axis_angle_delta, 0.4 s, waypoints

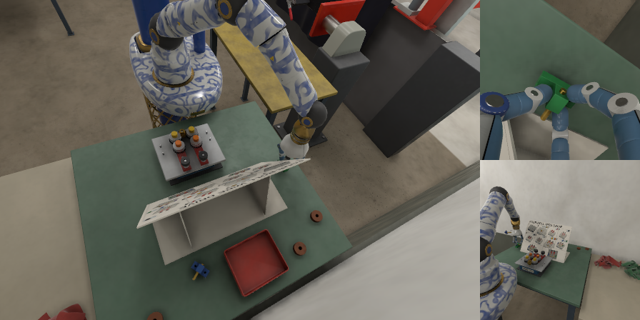R 554 251 45, 1 0 -100, 100 5 1, 18, tips 0 -18 146, 15 8 146, -14 9 146. Base. Camera 823 -149 725, -42 31 -85, 42 90 12

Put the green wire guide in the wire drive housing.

position: -1.6 -0.3 7.4; rotation: 0.01 -0.03 -1.00 4.3; gripper: 0.3; thumb: 0.0 0.5 -0.2; index: -0.7 -0.4 -0.3; middle: 0.8 -0.6 -0.4
